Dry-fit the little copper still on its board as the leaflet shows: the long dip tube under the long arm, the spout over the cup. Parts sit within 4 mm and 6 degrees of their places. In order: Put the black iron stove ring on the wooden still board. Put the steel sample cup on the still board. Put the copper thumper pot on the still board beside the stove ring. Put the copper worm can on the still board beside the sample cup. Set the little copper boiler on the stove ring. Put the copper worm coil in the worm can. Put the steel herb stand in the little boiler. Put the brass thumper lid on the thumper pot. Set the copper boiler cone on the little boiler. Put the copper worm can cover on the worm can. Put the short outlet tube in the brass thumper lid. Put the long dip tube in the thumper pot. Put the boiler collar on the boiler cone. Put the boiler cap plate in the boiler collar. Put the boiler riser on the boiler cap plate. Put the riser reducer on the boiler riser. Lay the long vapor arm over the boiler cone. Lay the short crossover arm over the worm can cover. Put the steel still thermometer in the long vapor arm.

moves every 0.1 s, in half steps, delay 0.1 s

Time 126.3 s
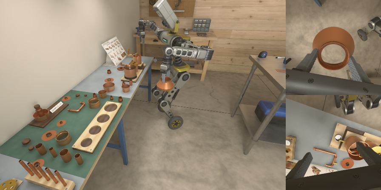C535 R496616679500600500528500404110e527577742 L538631487500600499552500586074e608588497

L439494584
L438494586
L439494584
L439492584e409518496
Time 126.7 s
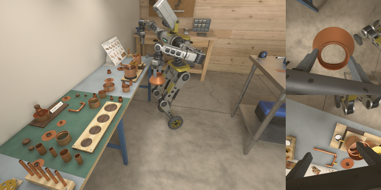C535 R496616679500600500528500404110e527577742 L523630508501600499552500586074e588595493

L441492586
L441492586
L442494587e407498515
L442492587e411474520
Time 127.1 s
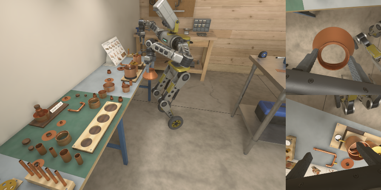C535 R496616679500600500528500404110e527577742 L509629526501600500552500586074e566597495

L441492586e413466526
Re500502500 L441494586e415466535
L441496586e416470542
L442498587e418482548
